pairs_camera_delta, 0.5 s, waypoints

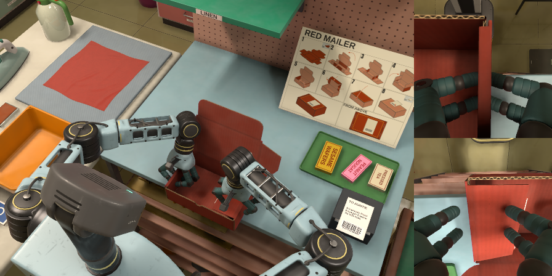R 90 190 1260, 5 57 82, -87 -37 32, 58, tips 19 -38 120, 19 37 120, -19 39 120, -19 -38 120. L -97 151 1375, -18 86 48, -87 -37 32, 3, tips 19 10 106, 19 -9 107, -19 -9 107, -19 10 108. Base. Camera 2011, -3 -61 -79

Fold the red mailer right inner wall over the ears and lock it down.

R: position x=-3 y=+18 z=+30 rotation rx=-3.3 ry=-0.8 rz=+1.4 grip=+2 thumb thumb_x=+0 thumb_y=+0 thumb_z=+0 index index_x=+0 index_y=+2 index_z=+0 middle middle_x=+0 middle_y=-1 middle_z=+0 ring ring_x=+0 ring_y=+0 ring_z=+0 | L: position x=-1 y=+4 z=+5 rotation rx=-0.7 ry=+0.0 rz=+0.4 grip=-3 thumb thumb_x=+0 thumb_y=-9 thumb_z=-6 index index_x=+0 index_y=+14 index_z=-11 middle middle_x=+0 middle_y=+14 middle_z=-12 ring ring_x=+0 ring_y=-15 ring_z=-13 | base forward=+0 left=+0 turn_left=+0.0
